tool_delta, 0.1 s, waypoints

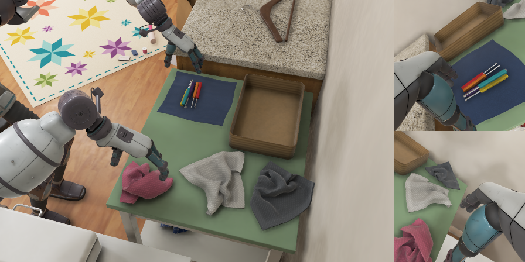R -166 871 619, 0 100 0, 97 0 -23, 119, tips 21 -14 152, 30 130 154, 6 130 155. L -62 987 1186, 0 100 0, -96 0 28, 104, tips 23 6 154, 26 -126 154, 6 -111 155. Camera 1079, 0 76 65, 100 1 0

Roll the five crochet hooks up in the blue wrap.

R500500501 L500500500499500499515t499508498i505496499m500480500
